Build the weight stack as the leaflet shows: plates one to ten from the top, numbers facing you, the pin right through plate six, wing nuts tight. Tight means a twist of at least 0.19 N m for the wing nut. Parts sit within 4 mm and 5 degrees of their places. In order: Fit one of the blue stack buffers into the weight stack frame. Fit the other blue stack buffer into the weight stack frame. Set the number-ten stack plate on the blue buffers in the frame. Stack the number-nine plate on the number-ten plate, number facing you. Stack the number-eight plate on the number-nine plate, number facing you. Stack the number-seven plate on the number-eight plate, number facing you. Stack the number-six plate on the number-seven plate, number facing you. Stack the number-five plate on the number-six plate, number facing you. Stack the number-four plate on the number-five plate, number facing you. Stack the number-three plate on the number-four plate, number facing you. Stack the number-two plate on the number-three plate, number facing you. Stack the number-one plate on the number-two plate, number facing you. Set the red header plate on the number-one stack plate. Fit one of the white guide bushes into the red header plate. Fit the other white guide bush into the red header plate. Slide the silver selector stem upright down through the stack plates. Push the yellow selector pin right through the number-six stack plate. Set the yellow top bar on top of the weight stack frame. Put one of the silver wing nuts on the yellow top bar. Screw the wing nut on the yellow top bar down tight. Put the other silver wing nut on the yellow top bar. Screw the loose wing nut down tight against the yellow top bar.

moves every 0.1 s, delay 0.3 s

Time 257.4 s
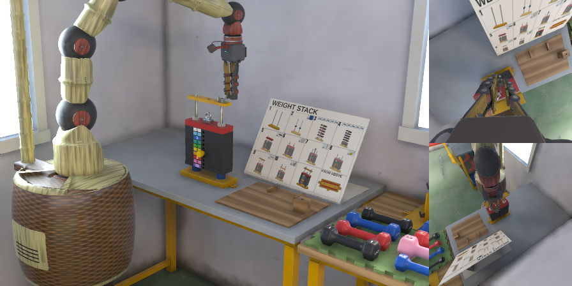C518 R519636807501600499543499410015e428540762

R466499504
R482510502
R493513500
R498508499
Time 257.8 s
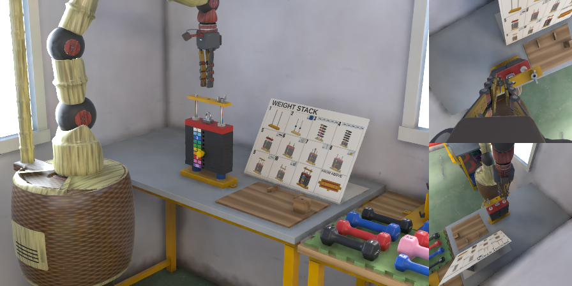C518 R498629813501600500543499410015e412535757

hold
hold
hold
R500499499
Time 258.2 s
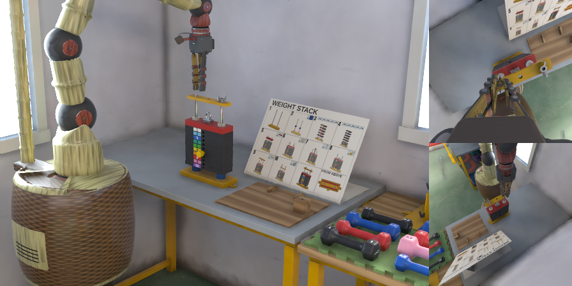C518 R493633814500600499543500410015e410535756

hold
R501499498
hold
hold
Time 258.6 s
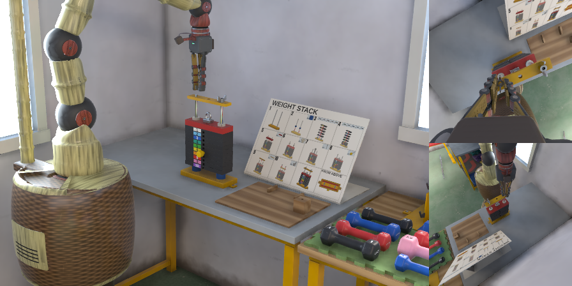C518 R493633814500600500543500410015e410535756

hold
R494500497
R489502494
R488503493
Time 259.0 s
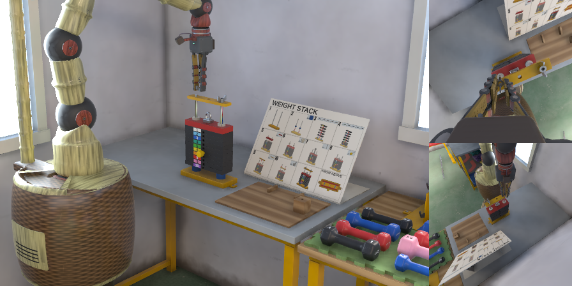C518 R493633813500600500543500410015e410535756

R491503494
R496505497
R499505499500504500500
R500503500500522500500
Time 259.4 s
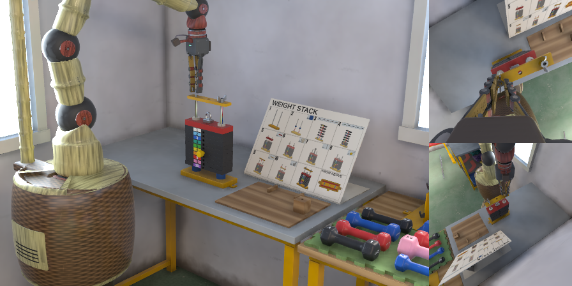C518 R490634811500600500543500410015e408535754

R499501500501542500500e501504501
R499501500501553500500
R499501500501556500500
R499501500501557500500
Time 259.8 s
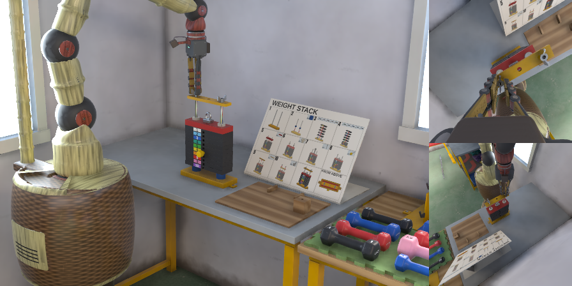C518 R489635811500600499525499403015e407535754

R499501500501557500500
R499501500501557500500
R499501500501553500500
R499498500501535500500
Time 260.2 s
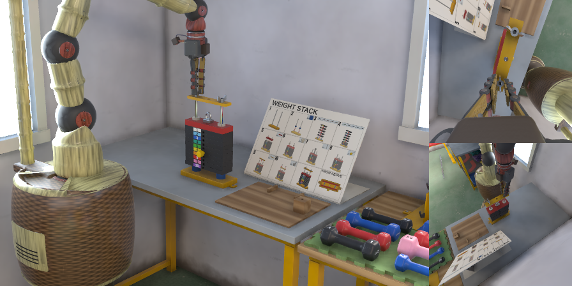C518 R489636811500600499450499413015e407536754

R499495500
hold
hold
R499495500500500499535
